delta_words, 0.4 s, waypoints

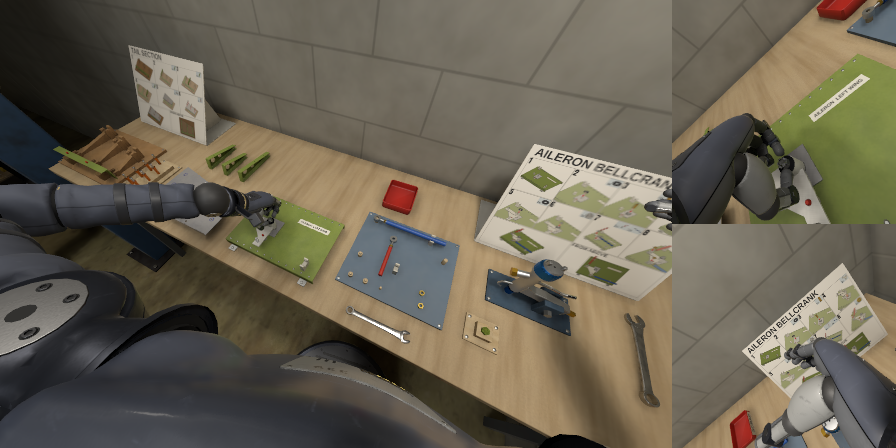R 486 254 212, -49 43 76, 87 29 40, 96, tips 15 -12 123, 21 106 124, 4 106 125, -13 107 122, -28 104 102. L -202 563 395, 0 100 -1, -50 0 -86, 9, tips 18 -29 107, 18 -64 108, 7 -44 74, -10 -40 66, -22 -39 59. Base. Head 17 56. Camera 613, 0 83 56, 100 0 0

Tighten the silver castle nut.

R right 0 tipaway 0 L away 1 ccw 42 open 1t500500500i501501500m500500499r500500500l500500500 B500500500
